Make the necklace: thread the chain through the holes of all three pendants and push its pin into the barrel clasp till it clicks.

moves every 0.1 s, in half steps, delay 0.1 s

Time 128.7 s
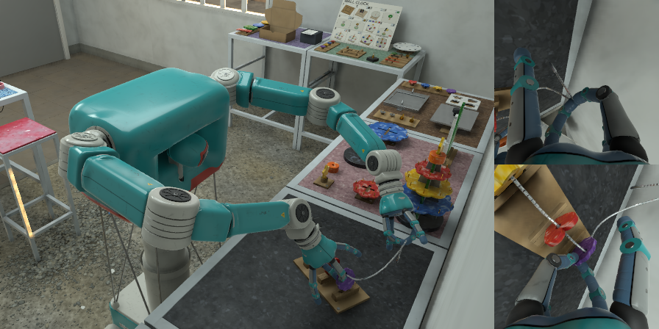C532 R560687426559580488542457420000t500495622i576500621m500508622r425500622e468621399 L601674442518565426597500524000t500503612i583500619m500495613r425500622e561629547

R497500505
R498498503503500502500
R500496496514500508500
R504494490525500513500
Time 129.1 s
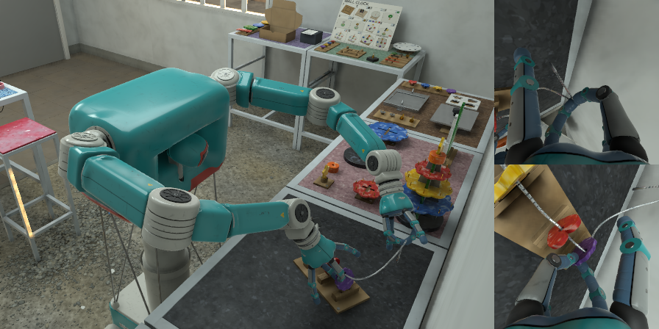C532 R559687426558581490543460419000t500495622i576500621m500508622r425500622e468622399 L601674442518565426597500524000t500503612i583500619m500495613r425500622e561629547

R502496492520500510500
hold
hold
hold
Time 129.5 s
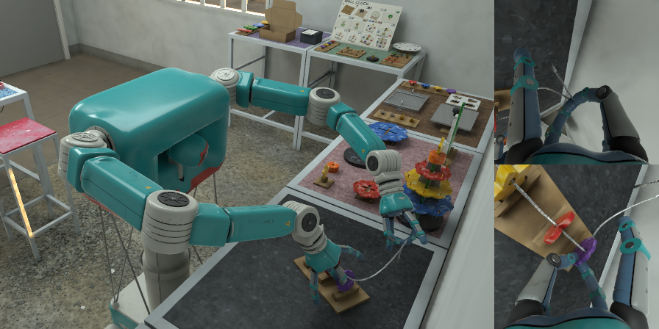C532 R560687425553585500545472415000t500495622i576500621m500508622r425500622e467622398 L601674442518565426597500524000t500503612i583500619m500495613r425500622e561629547

hold
hold
R501494494514500508500
R506494487527500514500
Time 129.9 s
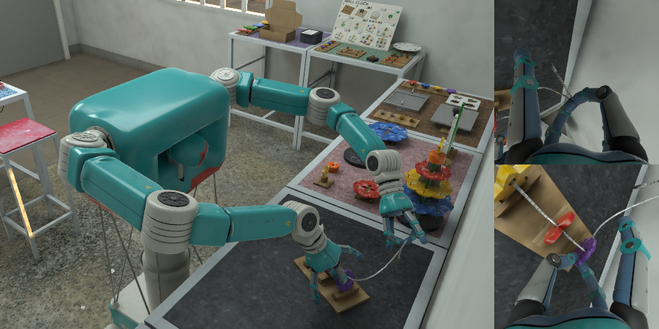C532 R560687425552585500545473415000t500495622i576500621m500508622r425500622e467623398 L601674442518565426597500524000t500503613i583500619m500495613r425500622e561629547

R506498487529500513500
R504504490525500513500
R502504492517500510500
R500506496512500507500
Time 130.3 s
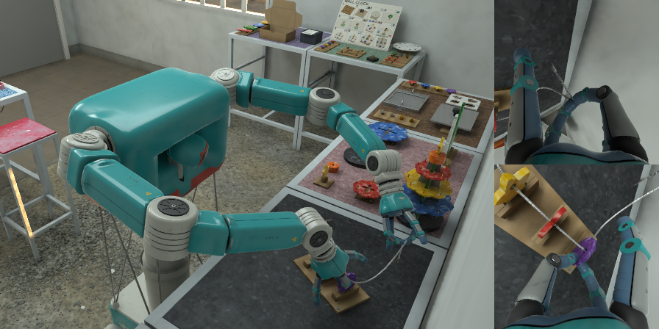C532 R561687423543588518547495412000t500495622i576500621m500508622r425500622e468628400 L601674442518565426597500524000t500503612i583500619m500495613r425500622e561629547

hold
R499500502503500499500t500511493m500484490
Rt500504498m500494497
R498496499t500499500m500501500
